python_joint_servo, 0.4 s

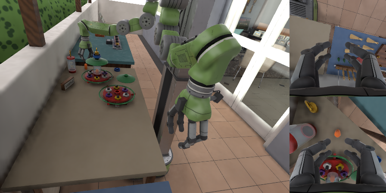R joints 21 4 51 34 146 108 -94, 522 -369 101, 0 0 -100, -79 -61 0, 35, tips 18 -25 146, 18 26 147, -18 25 146, -18 -26 147. L joints 83 -2 76 40 62 -150 -100, 135 654 283, 0 0 -100, -21 98 0, 36, tips 18 26 147, 18 -26 147, -18 -26 147, -18 26 147. Torso joints 843. Base. Camera 343 943 611, -22 -81 -54, -97 18 13
right.servo_j([0.373, 0.063, 0.894, 0.597, 2.540, 1.885, -1.638])
right.gripper.move(0.035)
right.move_thumb(0.018, -0.025, 0.146)
right.move_index(0.018, 0.026, 0.147)
right.move_middle(-0.018, 0.025, 0.146)
right.move_ring(-0.018, -0.026, 0.147)
left.servo_j([1.457, -0.042, 1.321, 0.702, 1.079, -2.611, -1.744])
left.gripper.move(0.036)
left.move_thumb(0.018, 0.026, 0.147)
left.move_index(0.018, -0.026, 0.147)
left.move_middle(-0.018, -0.026, 0.147)
left.move_ring(-0.018, 0.026, 0.147)
torso.move(0.843)
base.move(0.000, 0.000, 0.000)

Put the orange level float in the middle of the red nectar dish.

right.servo_j([0.373, 0.097, 0.831, 0.583, 2.567, 1.827, -1.609])
right.move_thumb(0.018, -0.026, 0.146)
right.move_index(0.018, 0.027, 0.147)
right.move_middle(-0.018, 0.026, 0.147)
left.servo_j([1.456, -0.043, 1.322, 0.702, 1.079, -2.612, -1.743])
